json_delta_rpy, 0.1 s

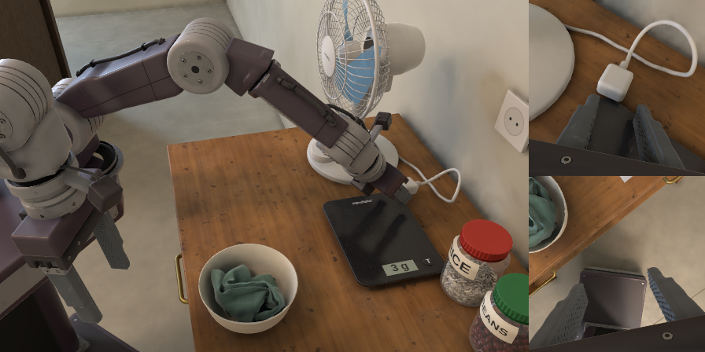R 360 -27 213, 13 5 -99, 35 -94 0, 71. L 564 520 50, 25 61 -76, 93 -37 0, 41. Camera 729 -243 711, -40 65 -65, 85 53 0

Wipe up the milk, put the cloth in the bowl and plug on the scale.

{"left": {"position": {"x": -1.3, "y": 5.2, "z": 1.5}, "rotation": {"roll": 1.3, "pitch": -0.5, "yaw": -3.8}, "grip": 0.53}}
